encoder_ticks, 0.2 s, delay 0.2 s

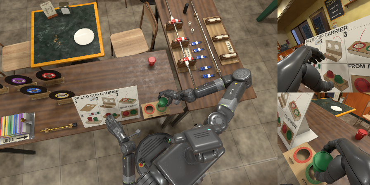R joints 85 79 -122 139 19 -37 100, 316 -195 126, -1 44 -90, 100 3 0, 54, tips 16 13 124, 23 81 125, 6 81 125, -10 43 56, -22 42 51. L joints -7 26 -23 136 -18 -53 55, 413 147 171, 59 -24 -77, -80 -17 -57, 66, tips 14 -6 124, 21 -87 125, 4 -87 125, -12 -88 122, -27 -90 109. Torso joints 373. Base. Camera 119 198 1357, 27 -23 -93, -63 -78 1
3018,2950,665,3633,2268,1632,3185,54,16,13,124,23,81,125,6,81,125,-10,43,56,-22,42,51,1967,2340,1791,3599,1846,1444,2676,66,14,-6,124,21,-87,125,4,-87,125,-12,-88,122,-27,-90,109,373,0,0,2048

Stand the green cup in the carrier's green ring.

3036,2937,627,3641,2236,1635,3203,39,17,24,123,23,74,124,6,76,124,-11,43,55,-21,41,51,1968,2340,1791,3600,1846,1442,2676,67,15,-6,124,21,-88,125,4,-87,125,-12,-88,122,-27,-90,109,372,0,0,2048
